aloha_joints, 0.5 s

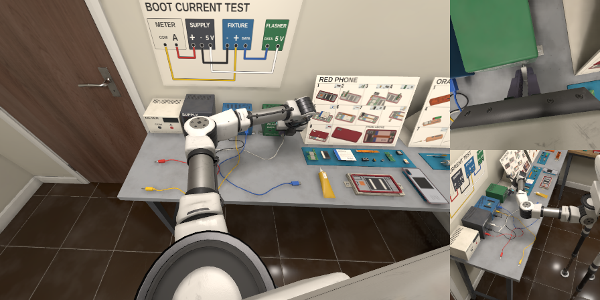R joints 0 85 90 87 -61 -81 -73, 746 -417 49, 42 -12 -90, -27 -96 0, 11. Torso joints 626. Camera 245 -18 594, 64 -15 -76, -24 -97 0
[-0.004, 1.490, 1.578, 1.522, -1.061, -1.422, -1.282, 0.10, 0.626]

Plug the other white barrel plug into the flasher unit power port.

[0.006, 1.488, 1.576, 1.488, -1.056, -1.409, -1.262, 0.00, 0.626]
